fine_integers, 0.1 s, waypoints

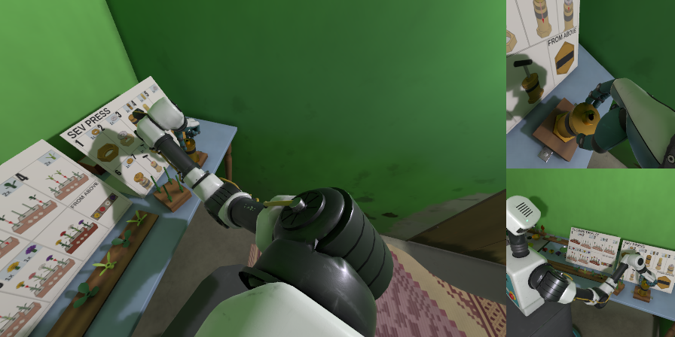R 584 -392 124, 0 0 -100, 49 -87 0, 53, tips 14 12 124, 24 80 126, 7 80 125, -10 40 65, -21 39 58. Base. Head -56 47. Camera 77 -53 624, 32 -57 -75, -83 -56 7
58376,-39159,12388,-30404,-7867,-73,5259,1362,1217,12421,2411,7952,12562,662,7999,12525,-1007,4049,6491,-2132,3948,5845,0,0,0,-9793,8210

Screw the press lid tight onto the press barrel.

58346,-39193,12386,-30815,-6137,-28,3627,1816,4583,11663,2201,6500,12343,589,6567,12164,-1008,4048,6340,-2070,3943,5710,-1,3,-6,-9788,8209
